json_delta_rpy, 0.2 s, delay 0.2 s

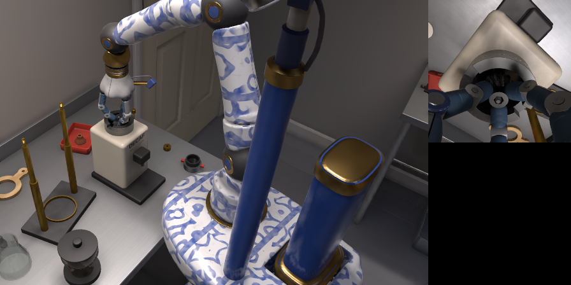R 475 43 250, 0 0 -100, -35 94 -1, 16, tips 0 -17 146, 13 8 147, -14 7 147. Base. Camera -325 655 1073, 44 -60 -67, -74 -67 11

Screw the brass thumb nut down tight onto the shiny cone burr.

{"arm": {"position": {"x": -7.1, "y": -27.6, "z": 15.7}, "rotation": {"roll": 0.0, "pitch": -6.3, "yaw": -1.8}, "grip": 0.15, "index": {"index_x": 2.0, "index_y": 1.2, "index_z": 0.8}, "middle": {"middle_x": -1.1, "middle_y": 0.8, "middle_z": 0.9}}}
